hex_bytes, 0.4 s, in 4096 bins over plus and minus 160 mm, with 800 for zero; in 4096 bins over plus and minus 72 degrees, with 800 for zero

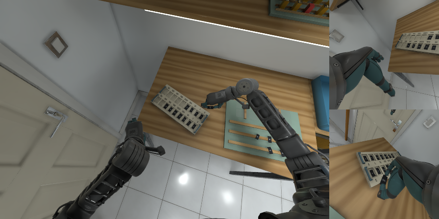R 254 688 312, 1 100 1, -100 1 3, 19, tips 17 23 107, 17 69 108, 7 44 63, -10 43 56. L -101 577 129, 0 100 0, 27 0 -96, 96, tips 15 12 123, 21 -106 124, 4 -106 125, -13 -107 122. Base. Head -15 66. Camera 756, 0 92 40, 100 0 0

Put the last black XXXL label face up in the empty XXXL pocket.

682BFD82A7F98024B4F5A800800800800800800800800800800800800800800800800800800000800800800800800800800800800800800800800800800800800
